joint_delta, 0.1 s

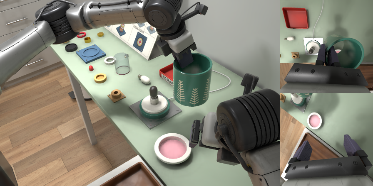R joints 59 30 -41 121 -107 101 30, 470 -93 205, 23 42 -88, 70 -70 -16, 94. L joints 89 37 -77 98 75 -91 -129, 594 160 218, 33 -5 -94, -15 -99 0, 11. Torso joints 329. Base. Camera 184 -305 635, 37 66 -65, 83 -55 -9

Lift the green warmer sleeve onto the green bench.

L489435492439482524472489
